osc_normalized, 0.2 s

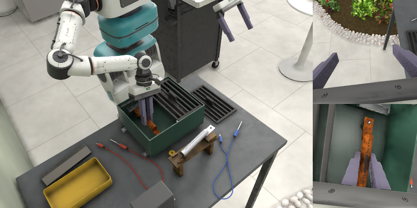R 445 -272 828, 28 -28 -92, -11 -96 26, 21. L 482 303 991, 67 -2 -75, -3 -100 0, 128. Base. Camera 1049 -707 1718, -53 43 -73, 69 72 -7

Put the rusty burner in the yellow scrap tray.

[0.004, 0.000, 0.187, 0.000, 0.000, 0.000, 1.00, 0.000, 0.000, 0.000, 0.000, 0.000, 0.000, -1.00, 0.000, 0.000, 0.000]
